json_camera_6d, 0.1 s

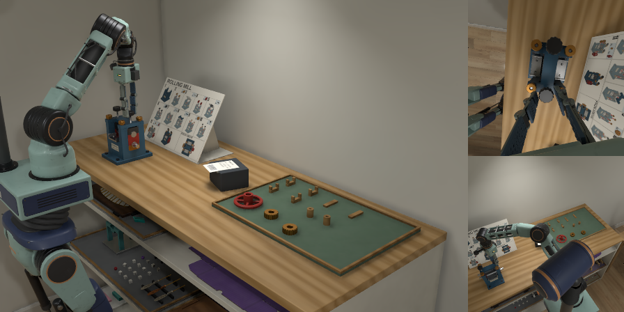R -417 -183 2194, 1 93 36, 44 -33 84, 41. Base. Camera 830, -1 -93 -36
{"arm": {"position": [-0.417, -0.183, 2.194], "rotation": [-0.898, -0.154, 0.412, 0.440, -0.327, 0.836], "gripper": 0.041}, "base": [0.000, 0.000, 0.000]}

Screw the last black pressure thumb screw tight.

{"arm": {"position": [-0.418, -0.183, 2.194], "rotation": [-1.000, 0.015, -0.022, -0.026, -0.360, 0.933], "gripper": 0.041}, "base": [0.000, 0.000, 0.000]}
